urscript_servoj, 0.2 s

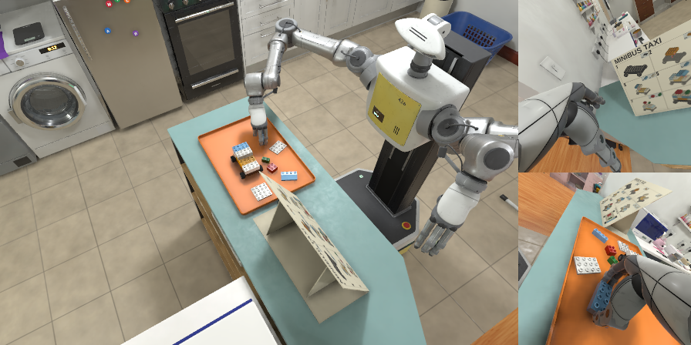R joints 47 83 -48 126 98 -51 -17, 535 -281 25, 0 0 -100, 40 92 0, 57, tips 13 16 134, 25 89 136, 7 90 135, -11 43 66. L joints 53 131 -32 139 97 -67 67, 424 460 290, 0 0 -100, -91 -42 0, 104, tips 9 10 133, 25 -112 135, 6 -113 135, -11 -113 131. Torso joints 606. Base. Camera 977 633 1089, -25 -55 -79, -88 47 -5
servoj([0.8170, 1.4481, -0.8309, 2.1949, 1.7141, -0.8955, -0.2991]) # right
rq_move(115) # right
set_thumb([0.013, 0.016, 0.134]) # right
set_index([0.025, 0.089, 0.136]) # right
set_middle([0.007, 0.090, 0.135]) # right
set_ring([-0.011, 0.043, 0.066]) # right
servoj([0.9214, 2.2838, -0.5524, 2.4196, 1.7010, -1.1661, 1.1683]) # left
rq_move(0) # left
set_thumb([0.009, 0.010, 0.133]) # left
set_index([0.025, -0.112, 0.135]) # left
set_middle([0.006, -0.113, 0.135]) # left
set_ring([-0.011, -0.113, 0.131]) # left
set_torso([0.606])
set_base([0.000, 0.000, 0.0000])

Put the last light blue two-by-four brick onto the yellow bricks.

servoj([0.8481, 1.4640, -0.8062, 2.2000, 1.7529, -0.9258, -0.2847]) # right
rq_move(150) # right
set_thumb([0.017, 0.058, 0.122]) # right
set_index([0.024, 0.067, 0.132]) # right
set_middle([0.006, 0.067, 0.129]) # right
set_ring([-0.011, 0.044, 0.063]) # right
servoj([0.9224, 2.2853, -0.5539, 2.4200, 1.7016, -1.1648, 1.1675]) # left
set_base([0.000, 0.000, -0.0003])
